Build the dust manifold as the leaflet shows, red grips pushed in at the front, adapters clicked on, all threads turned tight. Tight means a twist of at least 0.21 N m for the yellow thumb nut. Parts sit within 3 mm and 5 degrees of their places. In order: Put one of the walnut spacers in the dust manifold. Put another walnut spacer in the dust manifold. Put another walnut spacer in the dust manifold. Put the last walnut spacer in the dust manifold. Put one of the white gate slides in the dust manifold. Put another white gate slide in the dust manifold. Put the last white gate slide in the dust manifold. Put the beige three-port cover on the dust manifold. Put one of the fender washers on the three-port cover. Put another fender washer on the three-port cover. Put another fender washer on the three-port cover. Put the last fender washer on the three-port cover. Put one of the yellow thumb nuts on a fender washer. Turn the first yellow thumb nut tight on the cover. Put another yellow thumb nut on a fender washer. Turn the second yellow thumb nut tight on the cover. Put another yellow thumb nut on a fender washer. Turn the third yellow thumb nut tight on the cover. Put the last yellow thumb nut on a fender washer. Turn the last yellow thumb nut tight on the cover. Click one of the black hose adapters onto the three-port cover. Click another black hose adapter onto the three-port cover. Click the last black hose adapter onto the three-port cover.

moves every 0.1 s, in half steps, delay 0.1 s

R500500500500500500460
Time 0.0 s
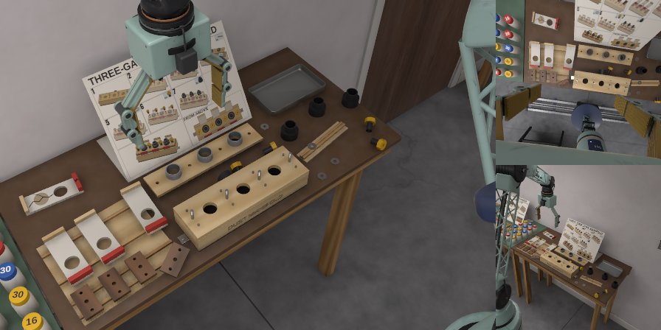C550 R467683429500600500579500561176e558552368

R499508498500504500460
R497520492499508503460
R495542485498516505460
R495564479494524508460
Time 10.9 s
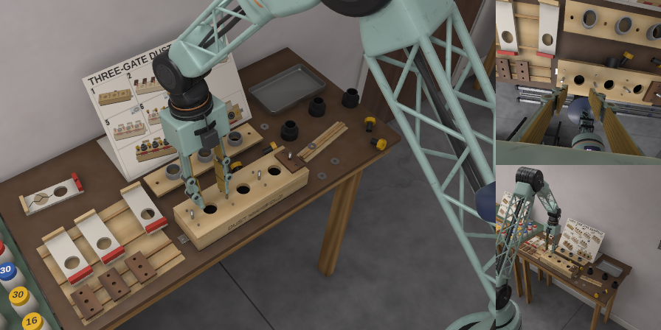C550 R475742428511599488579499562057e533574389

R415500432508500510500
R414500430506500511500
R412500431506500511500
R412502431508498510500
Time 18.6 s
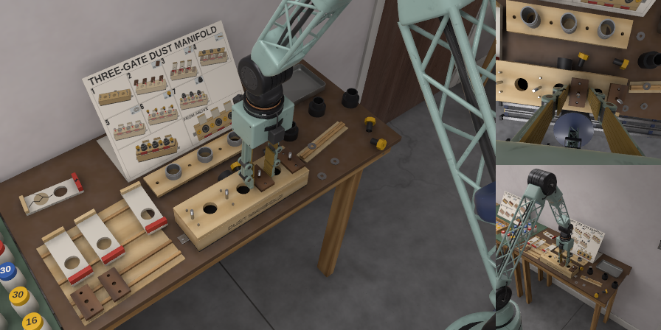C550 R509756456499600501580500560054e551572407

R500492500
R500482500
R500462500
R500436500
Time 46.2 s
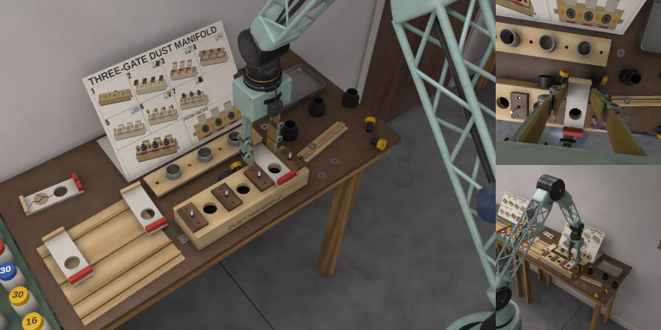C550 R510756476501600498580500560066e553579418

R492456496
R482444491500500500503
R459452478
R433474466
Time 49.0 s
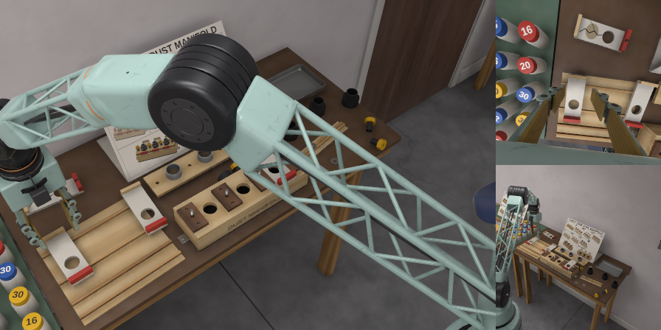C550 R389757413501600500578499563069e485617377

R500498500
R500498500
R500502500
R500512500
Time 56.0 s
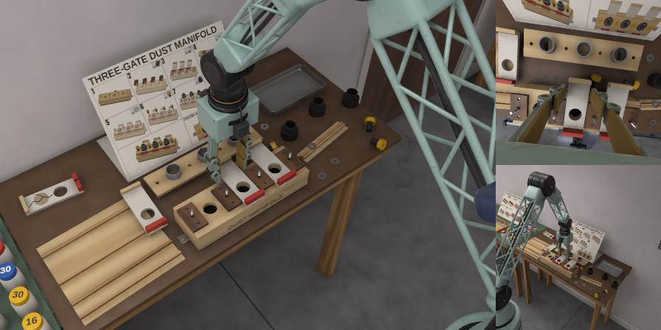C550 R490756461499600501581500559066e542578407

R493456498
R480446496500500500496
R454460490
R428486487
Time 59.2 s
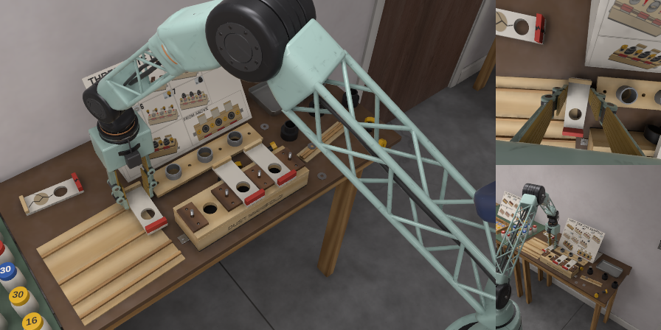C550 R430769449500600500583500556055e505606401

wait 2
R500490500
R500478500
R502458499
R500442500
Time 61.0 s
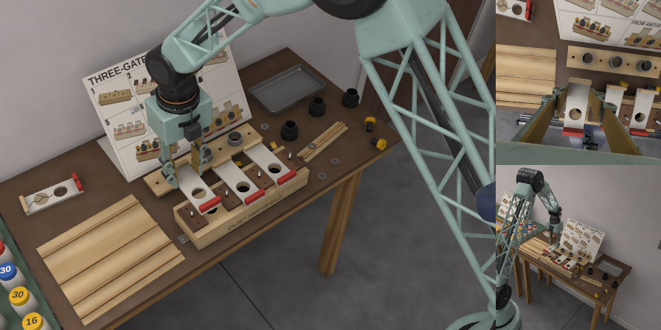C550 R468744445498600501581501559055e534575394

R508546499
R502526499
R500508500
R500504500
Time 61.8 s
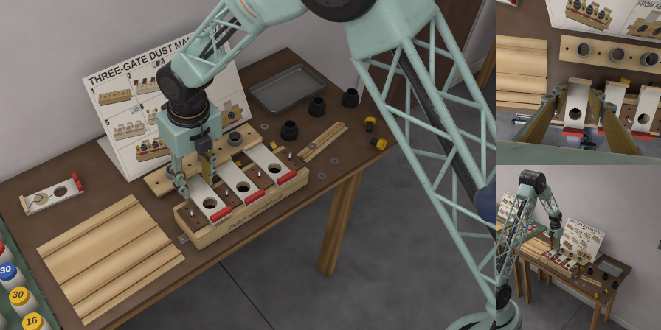C550 R470752445500600500580500559055e531579396

R497506503494500496500
R499508503494498496500
R501510502
R502510499
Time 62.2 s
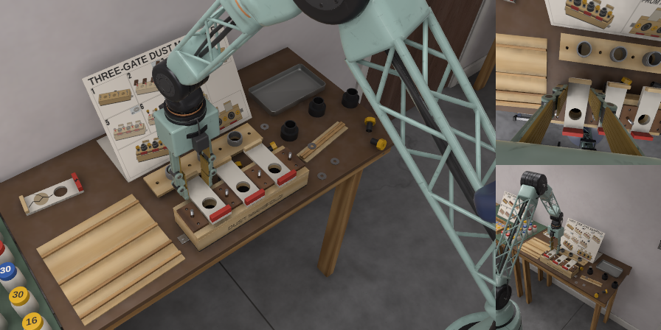C550 R469753446503600496580500560055e529582399

R502510499503502501500
R501508497505500502500
R499506498506500504500
R499504498506500504500
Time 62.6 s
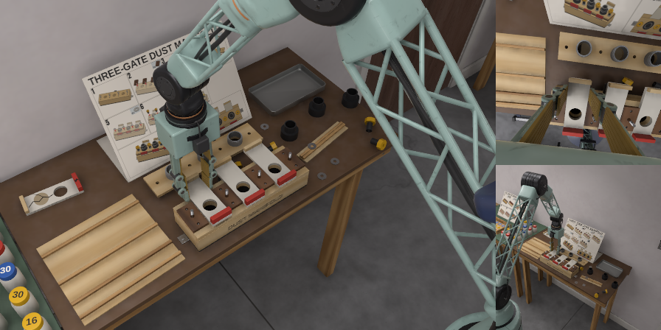C550 R469755446502600498580500560055e529582399

R500502500503500503500
R500500500
hold
hold
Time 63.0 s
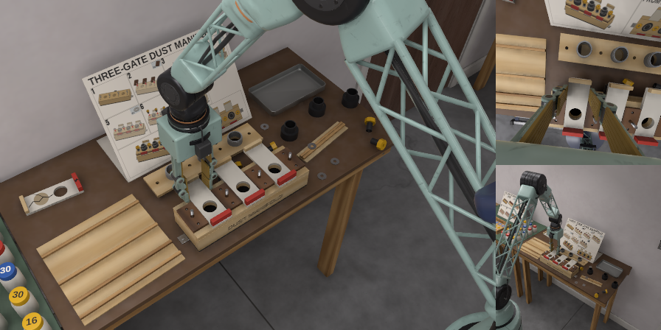C550 R469756445499600500580500560055e529581398

R500500500500500500511
hold
hold
hold
hold
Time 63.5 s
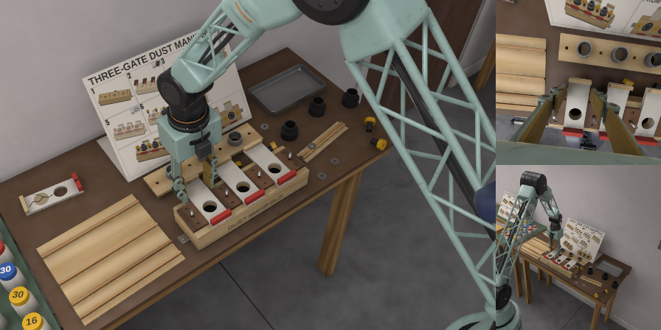C550 R469756445500600500580500560066e529581398

hold
R500494500
R500486500
R501470502
R500454506
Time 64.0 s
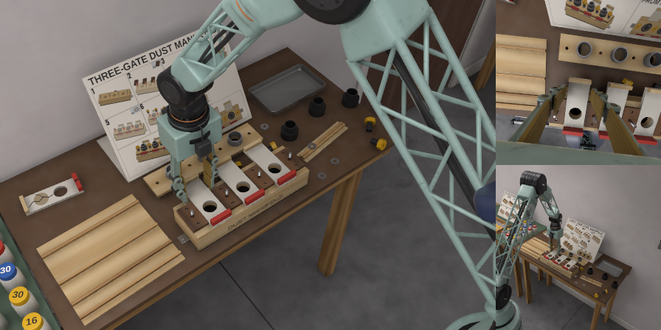C550 R470754445499600500580500560066e531579397

R502450523500500500491
R504464543
R507486568
R507506588
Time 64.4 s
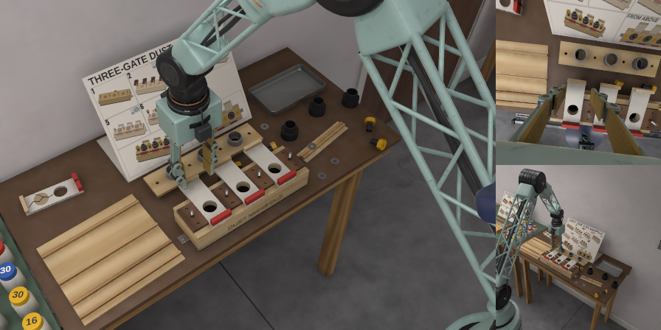C550 R470745452499600501580500560057e535577399

R507520599
R508526603
R508528595502500499500
R507530582
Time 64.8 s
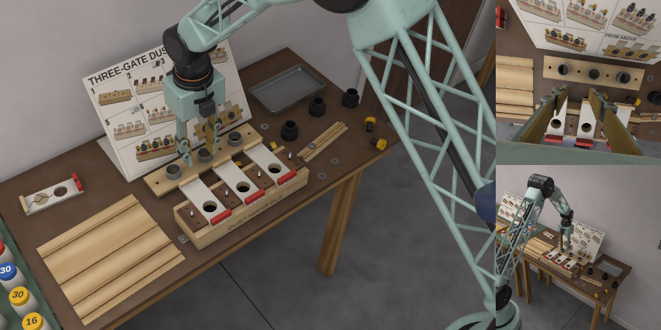C550 R472748472500600499580501560057e534587413

R504532560
R504526537
R501518516
R501510504
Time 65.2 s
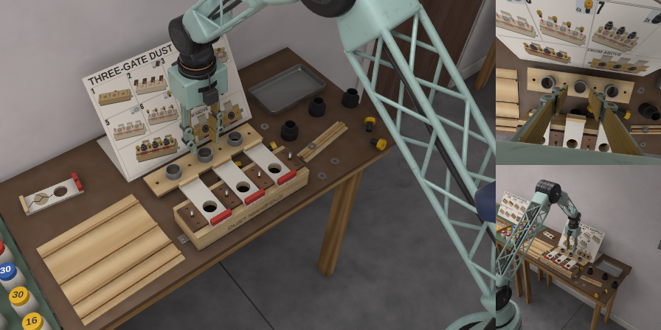C550 R472754484500600499580501560057e533593419

hold
hold
hold
R500510500
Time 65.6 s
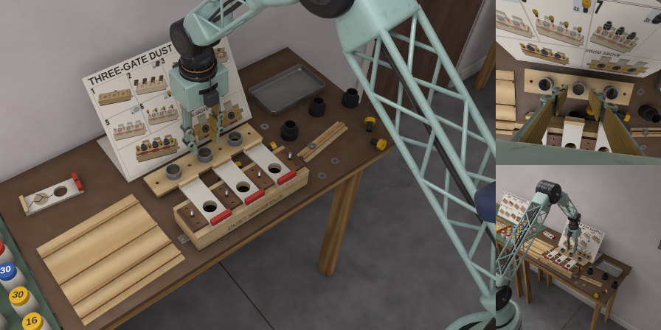C550 R472755484500600500580500560057e533593419

R501524502
R501542502
R500550500
R500540500
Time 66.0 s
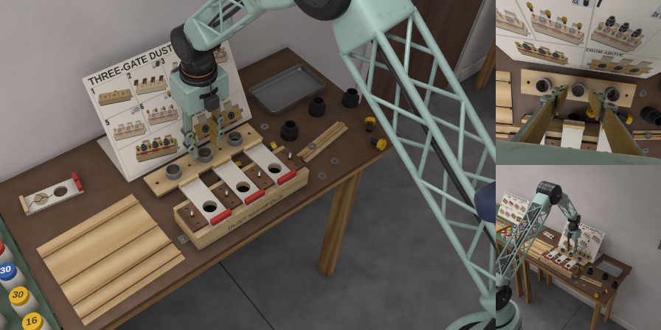C550 R473761484500600500580500560057e531597421

R500526500
hold
hold
R500498500
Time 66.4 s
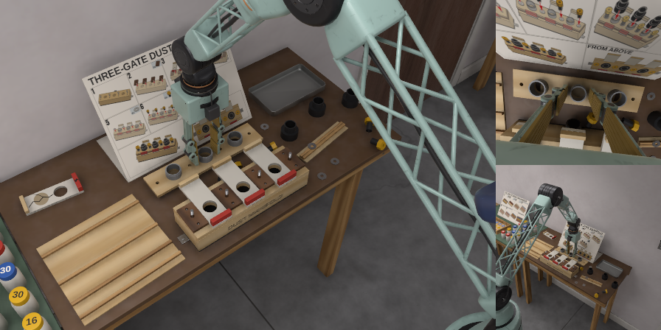C550 R473766484500600500580500560057e530599422

R500500500500500500477
hold
hold
hold
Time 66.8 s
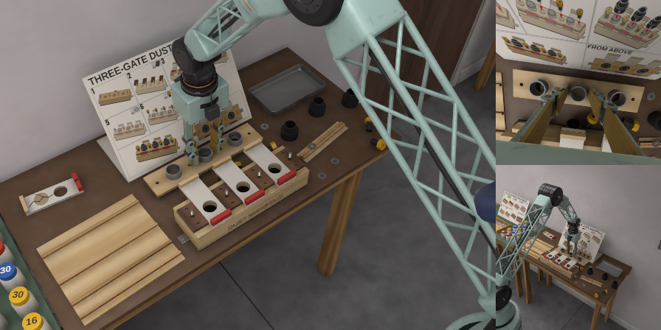C550 R473766484500600500580500560048e530599422

hold
hold
R500498500
R500492500
R500480500
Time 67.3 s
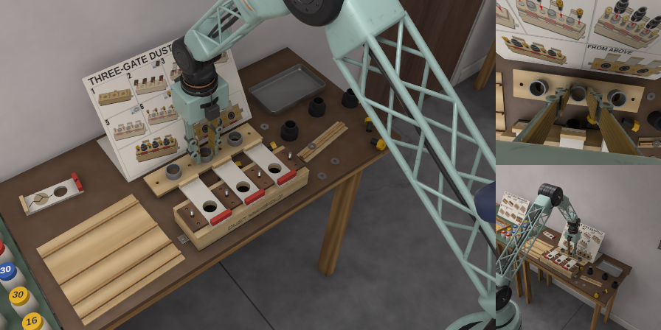C550 R473766484500600500580500560043e530599422

R500462500
R502446499
R504432494500500500500
R509426489
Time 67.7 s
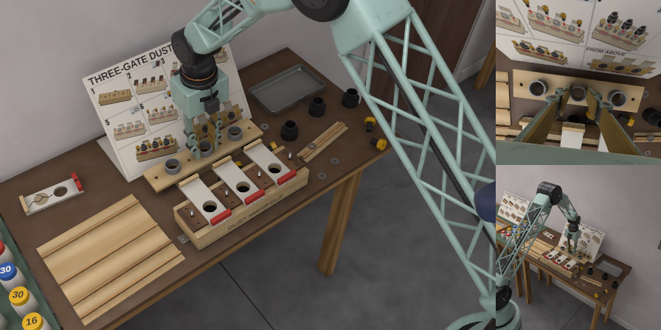C550 R473757484500600500580500560043e534592418

R521434469
R536448451
R549462434
R558470423
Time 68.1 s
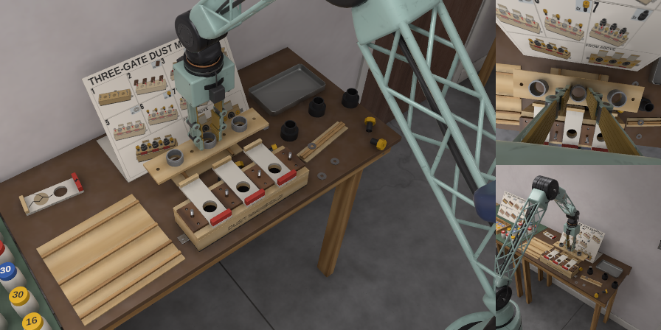C550 R478744476499600501580500560043e541580409

R562476417
R562478417
R560484422
R554492428
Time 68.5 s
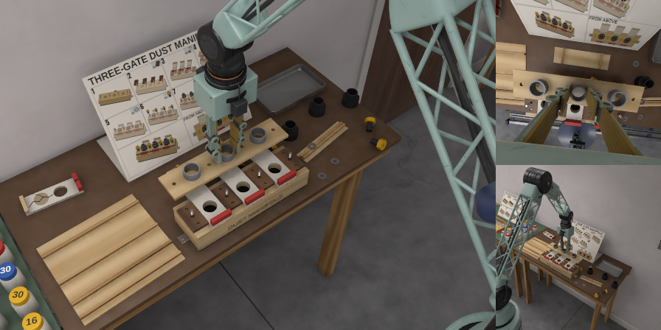C550 R490740461498600502580500560043e548570400

R540506446
R525518464
R511524483
R502518495
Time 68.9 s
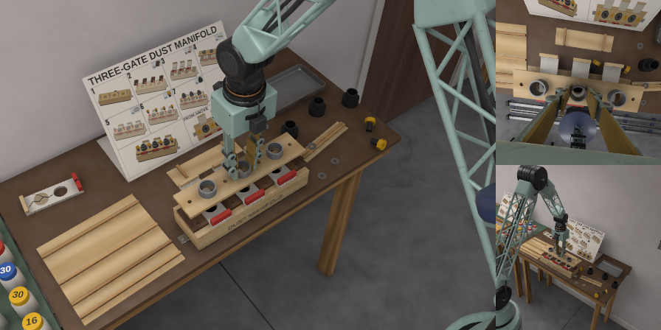C550 R499741449499600501580500560043e552565394

R500510500
hold
hold
R501500502
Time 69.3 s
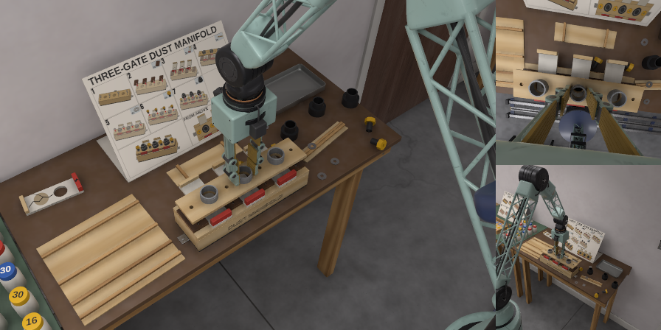C550 R499743448500600500580500560043e551566396

R501502502
R500508500
R500516500
R500526500
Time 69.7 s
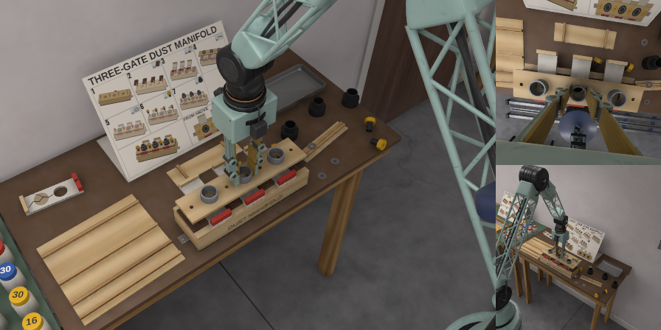C550 R499745449500600500580500560043e550567397

R500530500
R500524500
R500516500
hold
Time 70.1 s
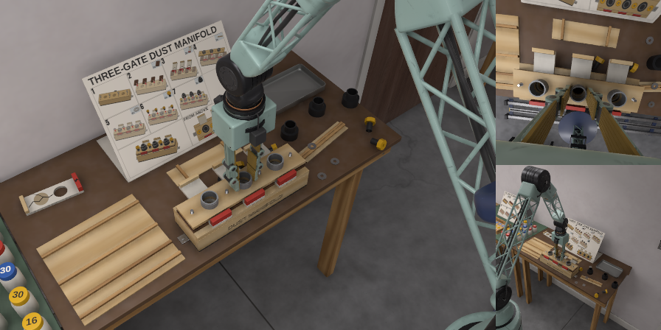C550 R499750449500600500580500560043e547570400

hold
hold
R500500500500500500511
hold
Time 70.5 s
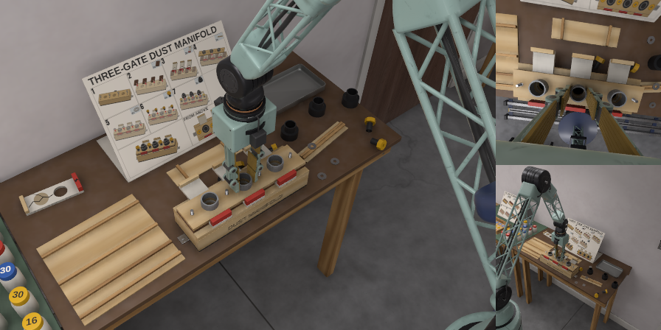C550 R499751449500600500580500560043e547570400

hold
hold
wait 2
R500494500
R500484500
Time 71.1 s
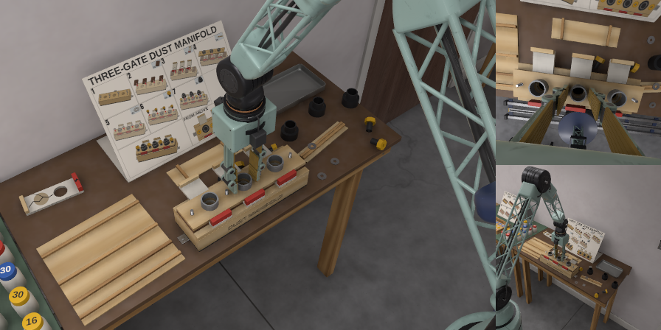C550 R499751449500600500580500560054e548570399

R503466501500506500500
R506446504500512500500
R515444514500522500477
R528458526500532500500
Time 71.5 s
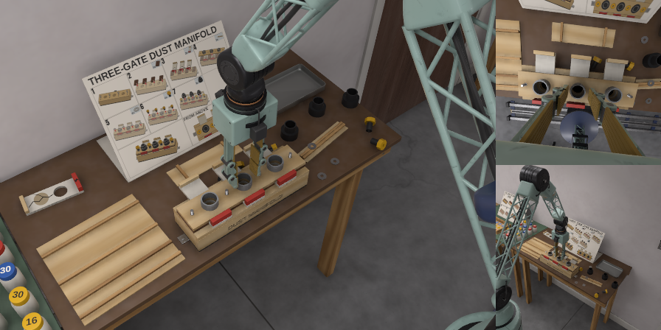C550 R500742449499600501584500555054e553565395

R540484541500538500500
R552502552498538501500
R556512557500538500500
R558516558499540498500
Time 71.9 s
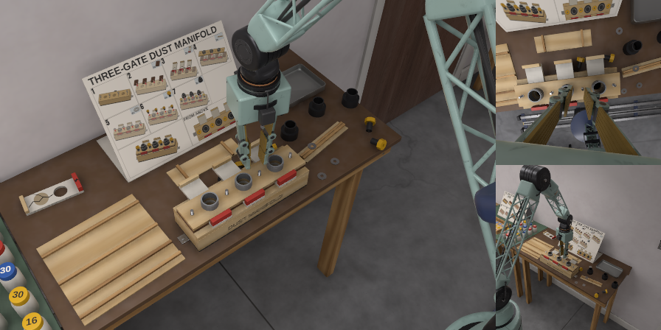C550 R508739457499600500594501533031e558564398

R557514554501540497500
R558516556501540497500
R558516556502540499500
R558514556502538499500
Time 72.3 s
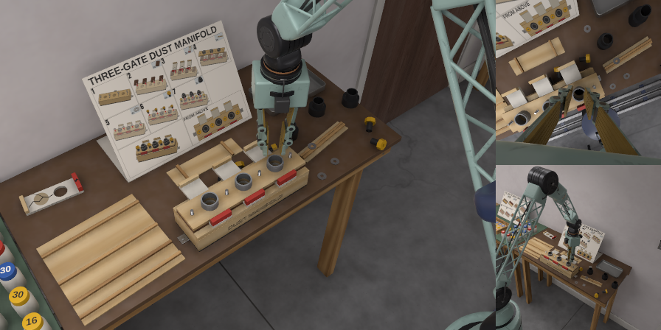C550 R521742470499600499600501500031e565567409

R557514554501538497500
R557514554501540497500
R558516556503540497500
R558514556504538499500
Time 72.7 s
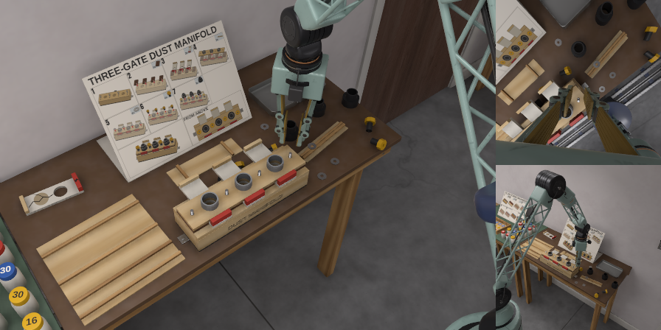C550 R534746482499600499596501471031e571571417

R553516556504538499500
R553522554501540497500
R544536542501536497500
R529556530502532499500
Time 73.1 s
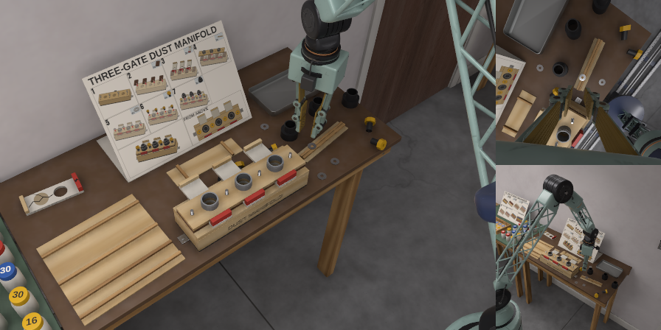C550 R545750494499600499583500445031e576575426

R515568514504524499500
R504570505503514497500
R500558500
R498540501
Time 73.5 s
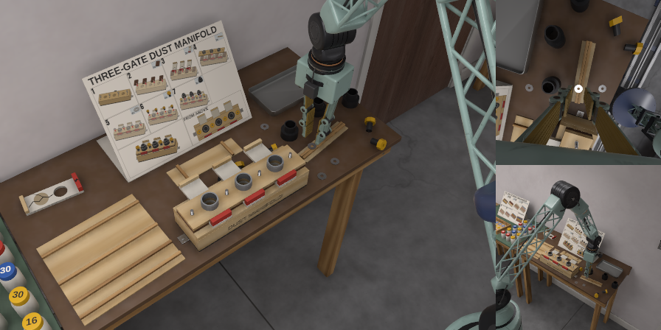C550 R548762497499600499574500433031e575582433

R499520498
R499506498503500501500
hold
hold
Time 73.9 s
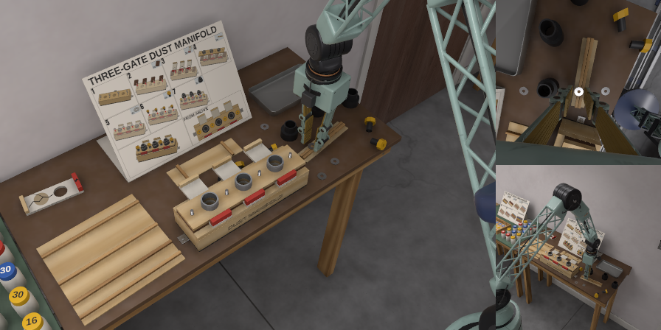C550 R548768497500600500574500433031e573585436

hold
R502504499
R502508499
R500508500
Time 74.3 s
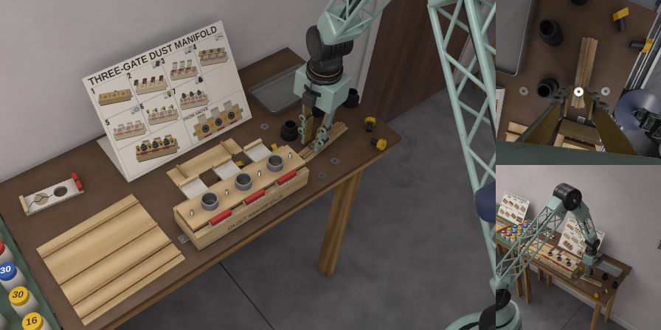C550 R548768497500600501574501433031e573585436

R500506500
hold
R500502500499500498485
hold
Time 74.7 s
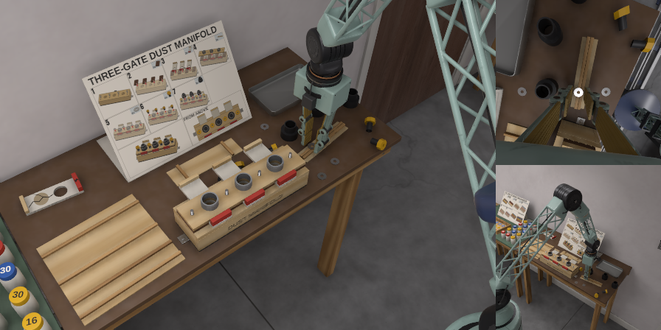C550 R548769497500600500574500433031e573586437

R500502500500500500500
hold
hold
hold
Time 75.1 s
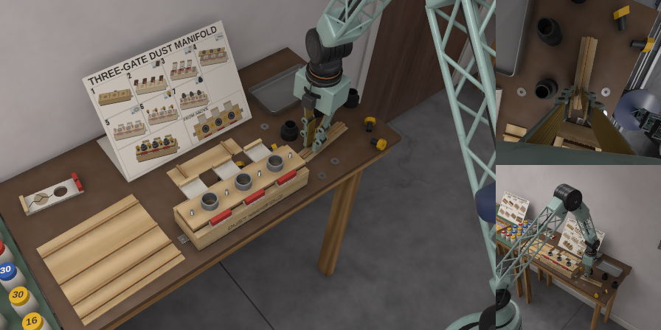C550 R548769497500600500574500433016e573586437

hold
hold
R500492500500500500540
R500484500500500500540
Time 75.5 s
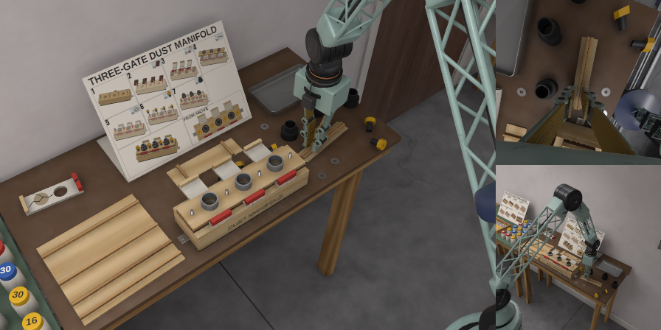C550 R548769497500600500574500433016e573586436

R500474500500500500540
R500470500500500500540
R500472500500500500528
R500480500
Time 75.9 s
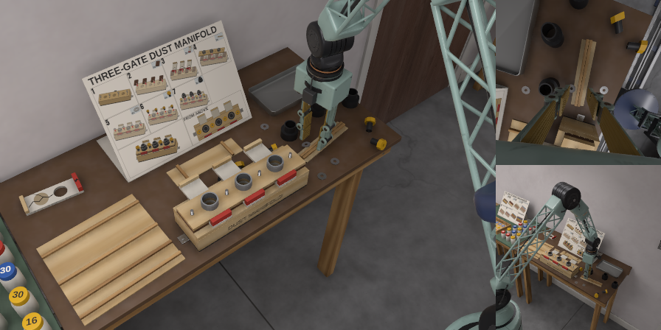C550 R548763497500600501574501433060e574582433

R500492500
R500496500
hold
hold
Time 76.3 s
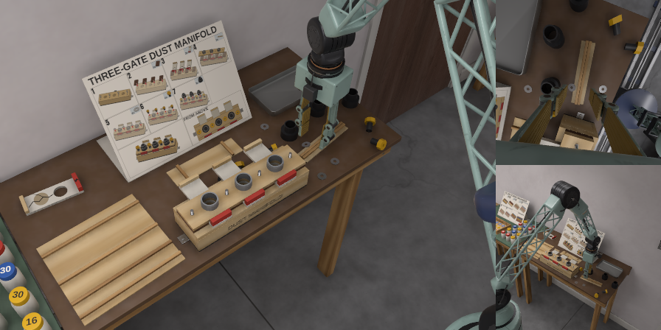C550 R548762497500600501574500433060e575581432

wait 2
R500498500500506500471
R500496500500512500500
R500492500497522499500
R500488500497530499500
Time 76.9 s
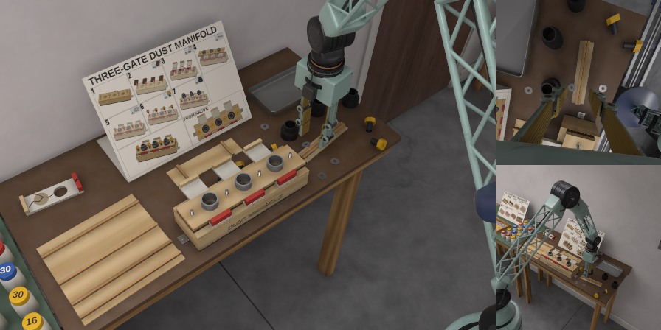C550 R548761497500600500570500428044e575581432

R499488503499534498500
R499488503500536500500
R497492503500538500500
R497496503499538498500
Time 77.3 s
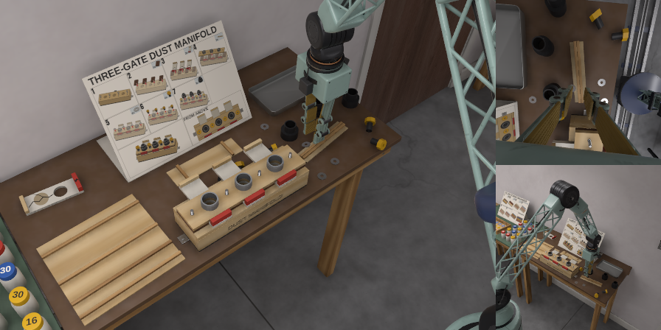C550 R548759497501600499549499413031e575580431

R493500505497538499500
R494504506497538499500
R494504506499536498500
R491504505499536498500
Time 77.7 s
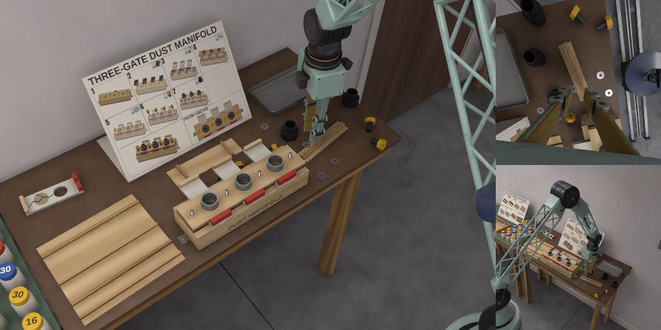C550 R547759498501600498522498402031e574582433

R494504506499538498500
R494504506500538500500
R494504506500538500500
R494502506501536497500
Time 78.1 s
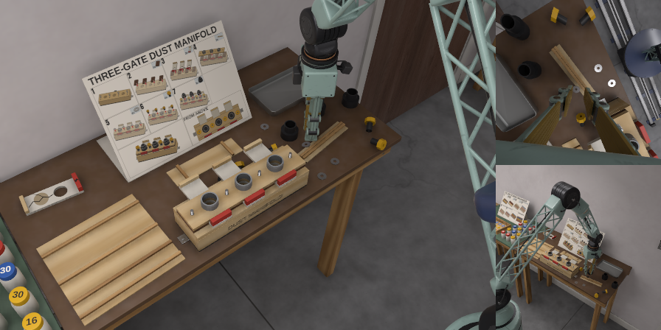C550 R545759499502600497493497400031e573583434

R494502506501536497500
R493502505499538498500
R494504506499538498500
R492504507499536498500
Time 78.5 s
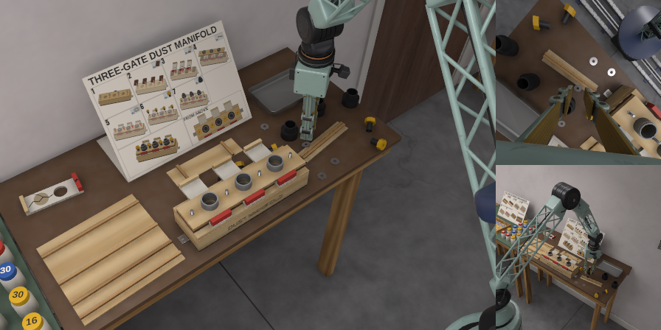C550 R544760501502600496465497406031e572585435

R494502506501536497500
R494504506501536497500
R496512506499532498500
R496522506499526498500
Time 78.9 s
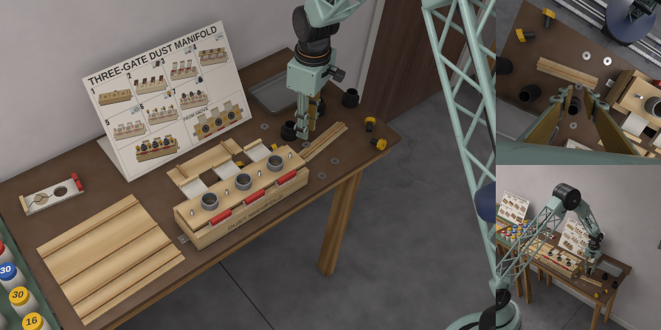C550 R543761502503600496441498419031e570587437

R497534503500516500500
R498542501502508499500
R502538499
R500526500
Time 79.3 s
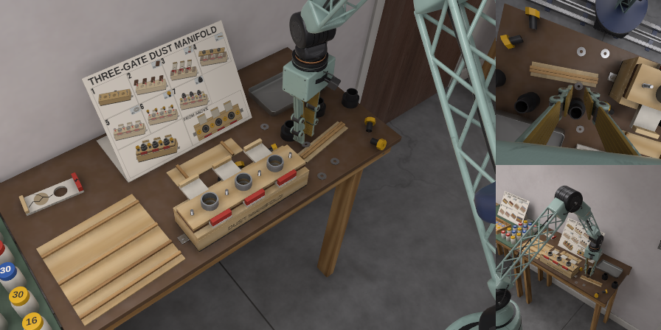C550 R542769503504600495433499426031e568592441

R500510500501500502500
hold
hold
hold
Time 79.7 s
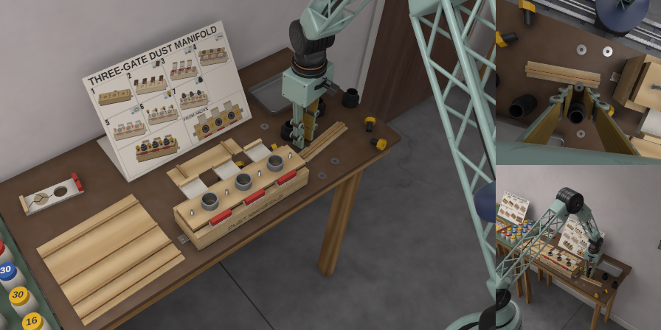C550 R542771503503600495433498426031e568592441

R500502500
R499506498
R499508498
R500506500502500499500
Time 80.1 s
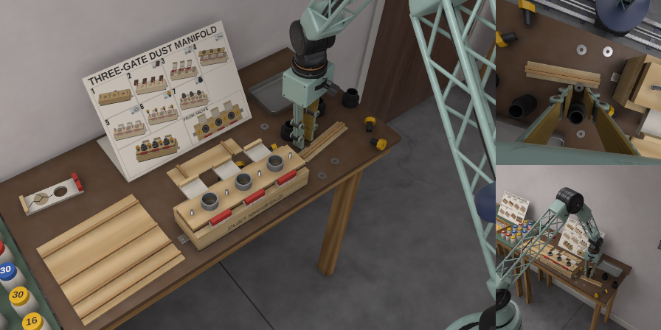C550 R542772502503600495433498426031e568593442

R500504500
R500502500
hold
hold
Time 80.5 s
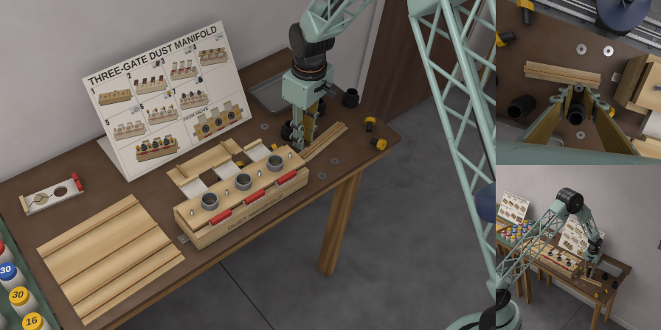C550 R542772502503600496433499426031e568593441

R500502500500500500485
hold
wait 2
R500502500
hold
